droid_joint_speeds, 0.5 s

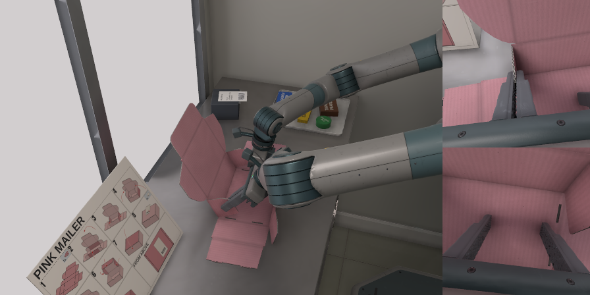R joints 58 9 -74 77 47 -86 58, 661 23 17, 20 2 -98, 10 -100 0, 86. L joints 86 32 -124 107 27 -63 111, 684 192 60, 64 6 -76, 10 -100 1, 3. Torso joints 781. Base. Camera 313 1112 1051, 30 -73 -61, -93 -35 -4

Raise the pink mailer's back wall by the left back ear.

[0.00, -0.01, 0.00, -0.02, 0.00, 0.00, -0.01, 0.33, -0.13, -0.04, -0.01, -0.11, -0.10, 0.04, 0.04, 1.00, -0.002, -0.001, 0.000, 0.001]
